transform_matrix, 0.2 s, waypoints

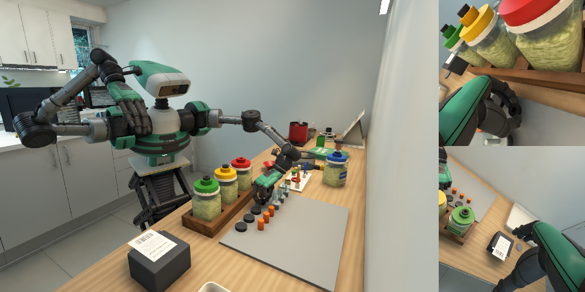R 424 -240 366, 0 -1 -100, 96 27 0, 96, tips 15 -12 123, 21 106 124, 4 106 125, -13 107 122, -28 104 102. L 573 190 33, 1 0 -100, 40 92 1, 19, tips 15 -31 123, 24 -64 125, 6 -65 124, -10 -40 64, -21 -39 58. Base. Camera 1115 -442 491, -77 58 -27, 61 79 -1
right matrix: -0.268 0.963 0.003 0.424 0.963 0.268 -0.010 -0.240 -0.011 0.000 -1.000 0.366; gripper: 0.096; thumb: 0.015 -0.012 0.123; index: 0.021 0.106 0.124; middle: 0.004 0.106 0.125; ring: -0.013 0.107 0.122; little: -0.028 0.104 0.102
left matrix: -0.918 0.396 0.010 0.573 0.397 0.918 0.005 0.190 -0.008 0.008 -1.000 0.033; gripper: 0.019; thumb: 0.015 -0.031 0.123; index: 0.024 -0.064 0.125; middle: 0.006 -0.065 0.124; ring: -0.010 -0.040 0.064; little: -0.021 -0.039 0.058
base: 0.000 0.000 0.000

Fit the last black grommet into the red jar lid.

left matrix: -0.918 0.396 0.010 0.573 0.396 0.918 0.005 0.190 -0.008 0.008 -1.000 0.035; gripper: 0.004; thumb: 0.017 -0.042 0.120; index: 0.023 -0.056 0.123; middle: 0.006 -0.058 0.122; ring: -0.010 -0.040 0.061; little: -0.020 -0.039 0.055
